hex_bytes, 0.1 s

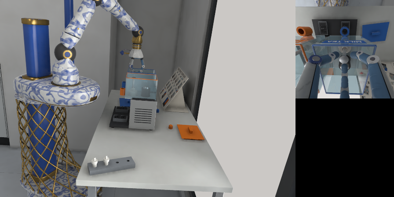R -56 326 1483, -1 100 -3, 47 3 88, 33, tips 0 -25 147, 21 12 146, -21 12 146. Base. Camera 1349, 3 32 95, 100 -9 0

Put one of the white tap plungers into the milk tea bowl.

7FF7FB758800800800C3B800800800800800800800800800800800800
